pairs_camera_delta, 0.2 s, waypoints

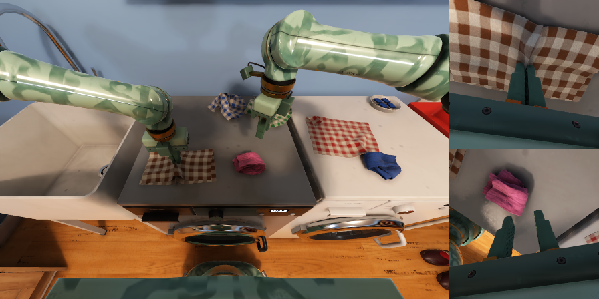R 109 -56 427, -1 62 79, 55 -65 52, 29. L -159 32 491, 1 62 78, 100 -4 2, 2. Base. Head 0 52. Camera 1297, 0 -62 -78

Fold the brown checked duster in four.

R: position x=+0 y=+0 z=+0 | L: position x=+0 y=-13 z=-17 rotation rx=-0.1 ry=+0.0 rz=+0.1 grip=-1 | head pan=+0.2 tilt=+0.0
